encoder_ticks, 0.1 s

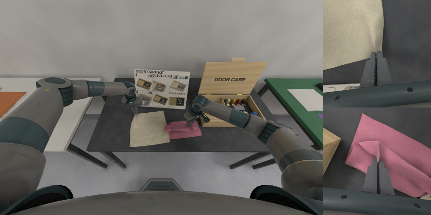R joints 45 38 -69 100 -127 85 -148, 551 -207 26, 4 1 -100, -42 91 0, 2. L joints 75 27 -111 74 -97 60 -129, 661 206 25, 0 0 -100, 0 100 0, 3. Torso joints 854. Base. Head 0 52. Camera 133 0 772, 61 0 -79, 0 -100 0
2558,2475,1262,3187,601,3016,366,2,2902,2361,791,2894,944,2733,582,3,854,0,0,2048,2048,2639

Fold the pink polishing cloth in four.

2535,2529,1279,3266,574,2973,386,0,2902,2361,791,2894,943,2733,582,6,854,0,0,2048,2048,2639
